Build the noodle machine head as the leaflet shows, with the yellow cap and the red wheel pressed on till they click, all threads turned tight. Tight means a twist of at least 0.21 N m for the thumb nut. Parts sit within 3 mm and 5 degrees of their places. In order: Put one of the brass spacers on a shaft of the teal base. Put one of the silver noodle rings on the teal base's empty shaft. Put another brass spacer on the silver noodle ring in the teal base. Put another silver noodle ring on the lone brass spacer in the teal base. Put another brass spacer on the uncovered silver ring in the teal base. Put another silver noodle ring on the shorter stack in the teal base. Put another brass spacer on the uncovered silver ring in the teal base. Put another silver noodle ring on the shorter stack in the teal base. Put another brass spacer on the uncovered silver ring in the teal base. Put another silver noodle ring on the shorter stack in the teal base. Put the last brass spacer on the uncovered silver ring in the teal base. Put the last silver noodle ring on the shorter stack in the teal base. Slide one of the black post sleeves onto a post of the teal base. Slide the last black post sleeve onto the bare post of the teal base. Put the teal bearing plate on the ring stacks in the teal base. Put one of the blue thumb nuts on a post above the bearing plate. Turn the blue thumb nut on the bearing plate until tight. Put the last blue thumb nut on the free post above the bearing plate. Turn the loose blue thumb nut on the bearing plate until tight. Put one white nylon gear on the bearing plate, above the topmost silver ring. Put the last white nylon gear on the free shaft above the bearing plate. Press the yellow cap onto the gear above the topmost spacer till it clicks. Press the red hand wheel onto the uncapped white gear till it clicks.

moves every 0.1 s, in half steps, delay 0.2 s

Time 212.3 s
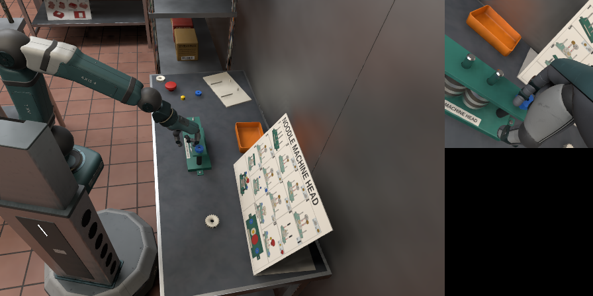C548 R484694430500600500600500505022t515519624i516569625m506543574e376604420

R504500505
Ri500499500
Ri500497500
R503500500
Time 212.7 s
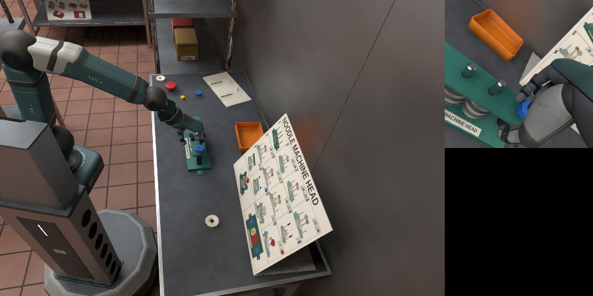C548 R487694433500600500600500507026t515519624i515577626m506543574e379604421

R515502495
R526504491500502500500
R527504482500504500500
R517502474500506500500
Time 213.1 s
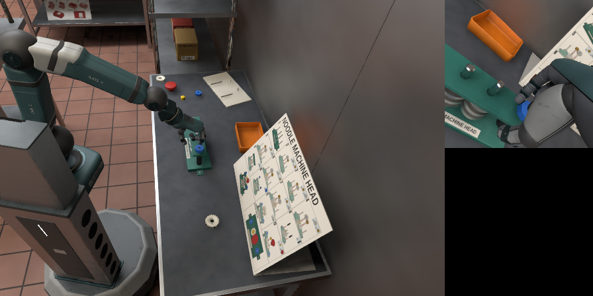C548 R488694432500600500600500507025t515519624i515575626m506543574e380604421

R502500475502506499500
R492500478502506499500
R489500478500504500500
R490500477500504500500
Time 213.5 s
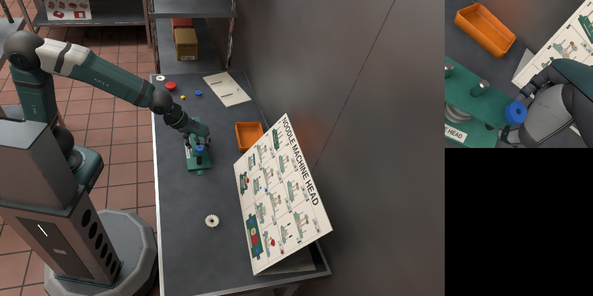C548 R492695428500600500600500503025t515519624i515575626m506543574e383605421

R489500478500504500500i500495499
R484500482500504500500
R481500487i501494499
R479500491
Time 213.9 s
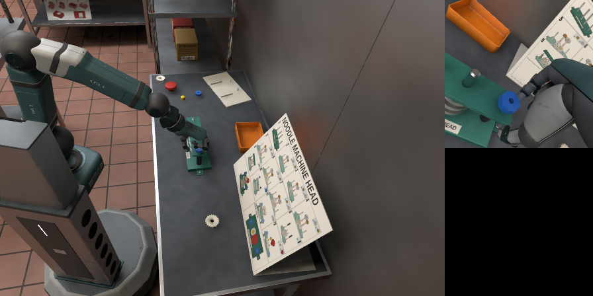C548 R490695424500600500600500500026t515519624i515578626m506543574e381604420

R479500497i501494499
R480500504
R481500511i501494500
R485500516500496500500
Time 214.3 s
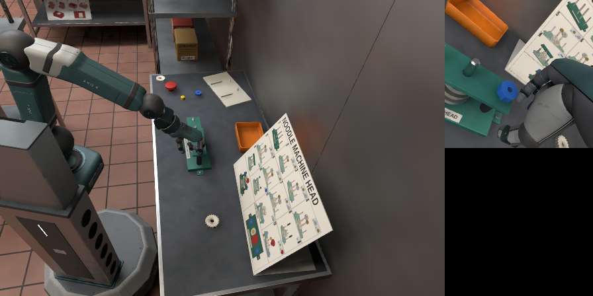C548 R486694422500600500600500498025t515519624i515575625m506543574e377604420

R489500520498494501500
R493500522498494501500i500499500
R500500524500494500500i500502500
R505500524500494500500i500504501
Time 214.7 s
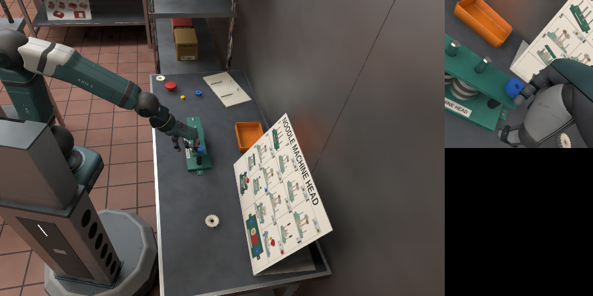C548 R483694424500600500600500501022t515519624i516569625m506543574e374604420

R510502523500494500500i500505501
R514502522
R520502520501496502500i499507501
R524502516i499508501
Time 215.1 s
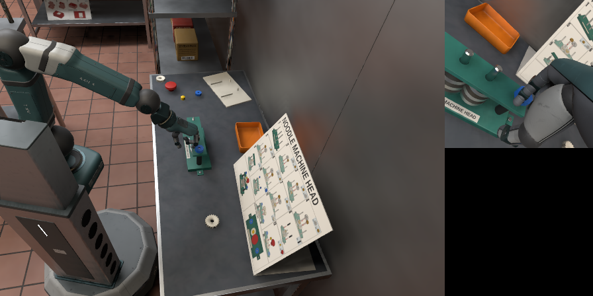C548 R483694429500600500600500505022t515519624i516569625m506543574e375604420

R531500508i499509501
R531500497i499508500
R527500485500504500500i500501499
R519500476500506500500i500497499
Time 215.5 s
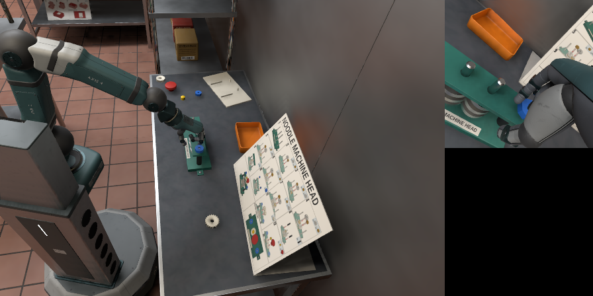C548 R488695432500600500600500507025t515519624i515575626m506543574e380604421

R503500476500506500500i500497500
R492500478500504497500
R489498478500504497500
R490500477500506500500i500497500
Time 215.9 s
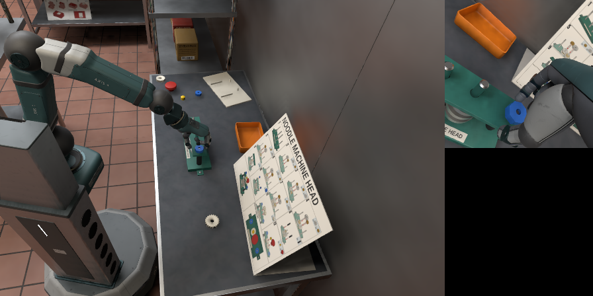C548 R492695428499600500600501503025t515519624i515576625m506543574e383605421

R489500478i500494499
R484500482500504500500
R483500486i500493499
R479500491
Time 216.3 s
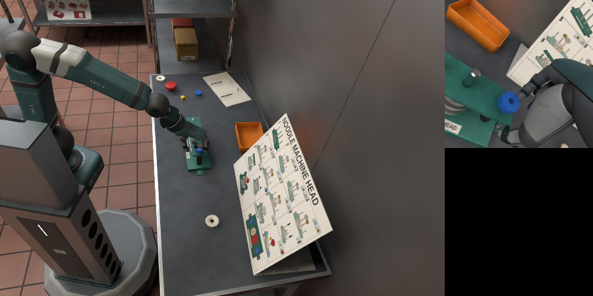C548 R490695424500600500600500500027t515519624i515578626m506543574e381604420

R477500498i501493499
R480500504i501496500
R482500510501498502500
R485500516498496501500
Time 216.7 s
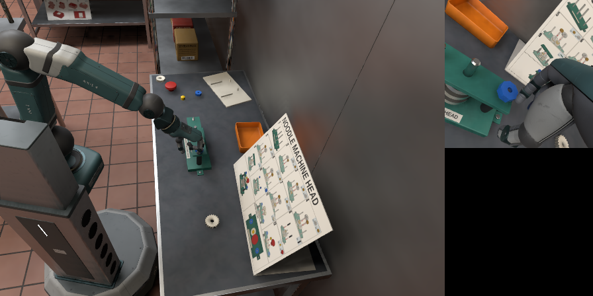C548 R486694422501600500600499498024t515519624i515573625m506543574e377604420

R490502519498494501500
R494502521500494500500i500501500
R500500524500494500500i501503501
R507500526501494502500
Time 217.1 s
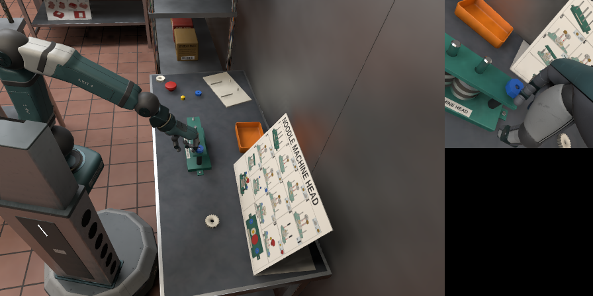C548 R483694424500600500600500501022t515519624i515570625m506543574e374604420

R510500523501496502500i500505501
R514502522500496500500i499507501
R518502521500494500500i499509501
R523502517i499508500
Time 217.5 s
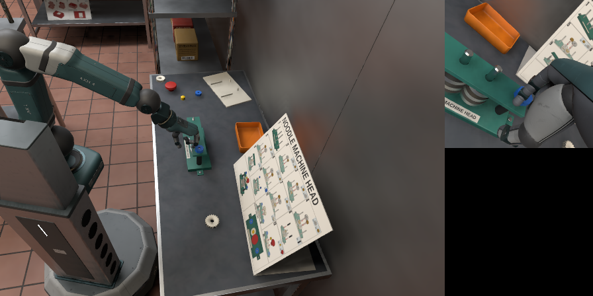C548 R483694429500600500600500504021t515519624i516568625m506543574e375604420

Ri499507500
R504500505i499503500
Ri500498500
Ri500497500
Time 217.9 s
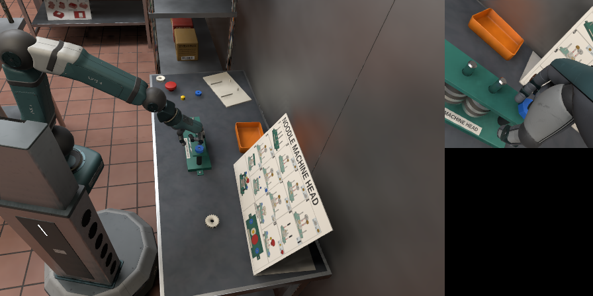C548 R487695432500600500600500507026t515519624i515577626m506543574e379604421

R504500499
R516500497
R526500493500502500500
R525500483500504500500
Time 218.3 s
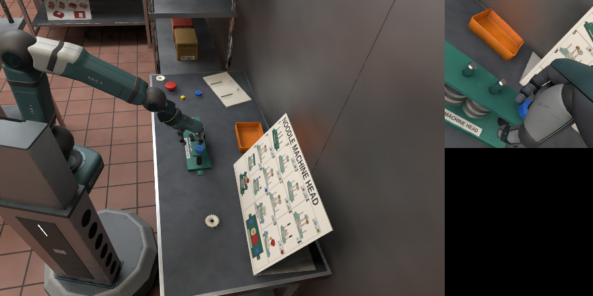C548 R487695432500600500600500507025t515519624i515575626m506543574e379604421

R517500474500506500500
R502500475500506500500
R492500478500504500500
R489500478500504500500
